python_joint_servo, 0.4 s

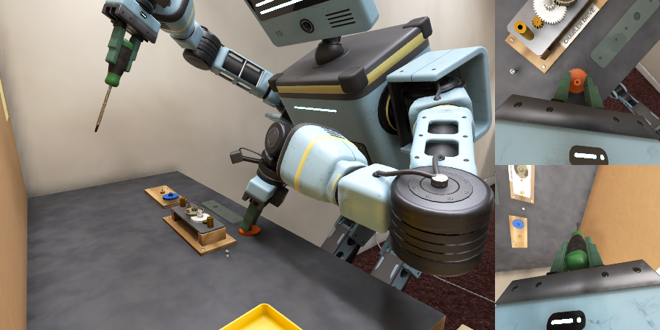R joints 149 18 -83 69 -84 94 -76, 614 -84 376, 40 12 -91, 69 61 39, 29. L joints 98 39 -80 136 -123 81 44, 391 66 24, 27 -33 -91, -77 -63 0, 26. Torso joints 360. Base. Camera 658 641 322, -41 -88 -25, -91 42 -2
right.servo_j([2.603, 0.315, -1.450, 1.202, -1.472, 1.638, -1.332])
right.gripper.move(0.029)
left.servo_j([1.706, 0.684, -1.393, 2.382, -2.140, 1.418, 0.763])
left.gripper.move(0.026)
torso.move(0.360)
base.move(0.000, 0.000, 0.000)

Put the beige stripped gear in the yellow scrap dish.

right.gripper.move(0.001)
left.servo_j([1.798, 0.645, -1.304, 2.357, -1.993, 1.482, 0.762])
